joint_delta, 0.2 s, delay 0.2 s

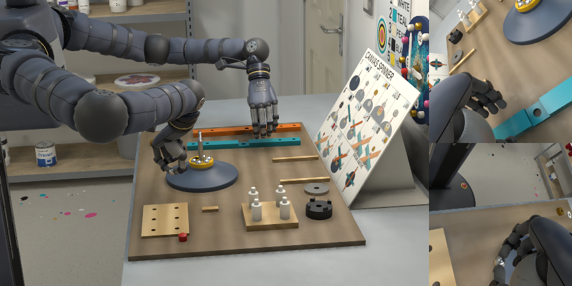R joints 82 57 -96 119 107 -65 -78, 378 -161 921, 19 -2 -98, -64 76 -13, 4, tips 18 33 106, 18 59 108, 6 44 64, -10 42 57, -22 41 52. L joints 64 30 -61 66 96 -76 -68, 608 141 908, 4 0 -100, 4 100 0, 40, tips 15 -19 124, 21 -74 126, 4 -74 125, -12 -75 122, -27 -77 109. Torso joints 710. Base. Camera 409 -1687 1569, 4 93 -35, 100 -6 -4

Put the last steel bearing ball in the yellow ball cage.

R505504484588311615754497t500502499i501496498m500500500r500500500l501499501 L500500500499500500499501t500500500i500499500m500500500r500500500l500500500 B500500500
